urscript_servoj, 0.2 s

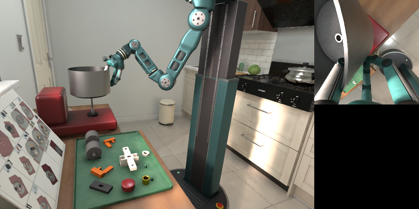R joints 51 18 121 37 -90 153, 429 -281 230, 30 -4 -95, -95 11 -31, 0, tips 0 -11 153, 5 3 151, -5 3 151. Torso joints 704. Base. Camera 824 664 445, -58 -75 -31, -80 60 4
servoj([0.8979, 0.3137, 2.1136, 0.6376, -1.5765, 2.6636])
rq_move(255)
set_thumb([0.000, -0.011, 0.153])
set_index([0.005, 0.003, 0.151])
set_middle([-0.005, 0.003, 0.151])
set_torso([0.704])
set_base([0.000, 0.000, 0.0000])

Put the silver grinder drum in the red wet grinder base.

servoj([0.9251, 0.2487, 2.1288, 0.6892, -1.4876, 2.6145])
rq_move(202)
set_thumb([0.000, 0.016, 0.134])
set_index([-0.024, -0.014, 0.124])
set_middle([0.023, -0.014, 0.124])
set_base([0.000, 0.000, -0.0002])
